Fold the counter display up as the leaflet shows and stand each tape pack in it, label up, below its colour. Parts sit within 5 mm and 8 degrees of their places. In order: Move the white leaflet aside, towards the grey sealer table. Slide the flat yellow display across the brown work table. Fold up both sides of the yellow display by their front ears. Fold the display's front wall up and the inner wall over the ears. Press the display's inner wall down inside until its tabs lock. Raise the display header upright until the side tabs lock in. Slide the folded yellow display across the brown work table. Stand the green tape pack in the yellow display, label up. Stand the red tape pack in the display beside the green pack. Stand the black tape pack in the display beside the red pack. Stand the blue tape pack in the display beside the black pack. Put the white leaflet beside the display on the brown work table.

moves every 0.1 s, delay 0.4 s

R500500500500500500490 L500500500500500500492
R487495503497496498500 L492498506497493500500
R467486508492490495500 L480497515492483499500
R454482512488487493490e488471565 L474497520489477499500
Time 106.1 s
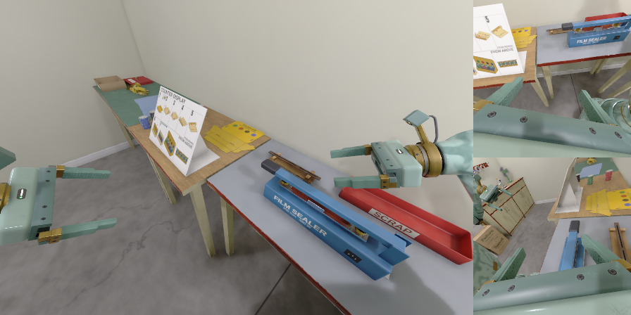C540 R558570323415542532539509591110e622591250 L432575304561559553548526416110e374590226

R450480514487486492500e474472570 L475496519489475499500
R450479513488485492490e465470568 L478495514489474500500
R451478512488485492500e458467562 L481495508488474500497
R451478512488486492490e452464556 L483496506488474499497
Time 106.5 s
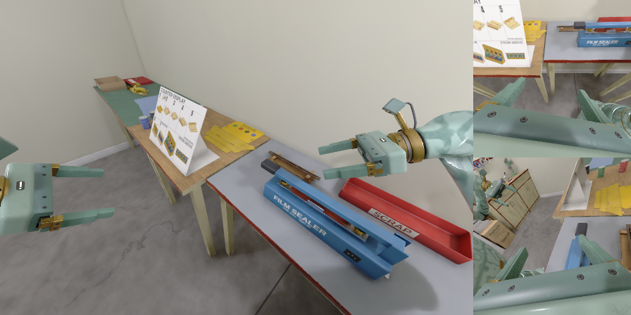C540 R549566326415549520531515594090e622586260 L427574308552563558562519424102e373587227

R450477513488486491500 L485496504489474499500
R450478513488485492490 L486495500489475499500
R451477512488485492500 L487495497488475499500e495470515
R463482509491489494500 L491496496491480499500
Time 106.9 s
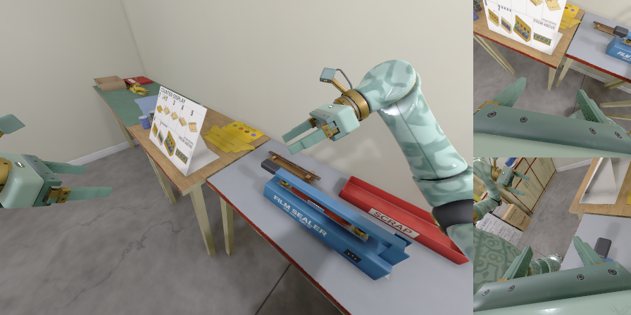C540 R527558331420560490512532594070e607572289 L418572314528574561587507451099e367575232

R482491504496496497500 L496497498496491500500
L501499498499498500500
L502499499
hold
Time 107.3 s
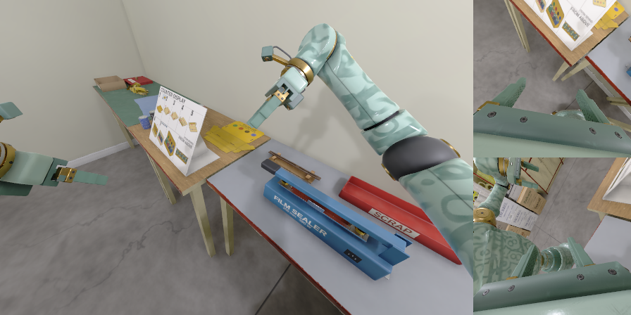C540 R506548337434564462496548588060e583552307 L412571314507584554599500487099e363560238

B500501499
B502505497
B504510494
B506515490
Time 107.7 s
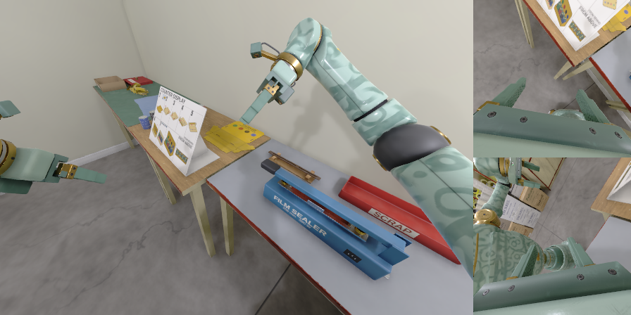C540 R504547338435564459495550587060e577547309 L411570314504585553600500492099e363558240

B507521487
B509526483
B511530480
B513535477
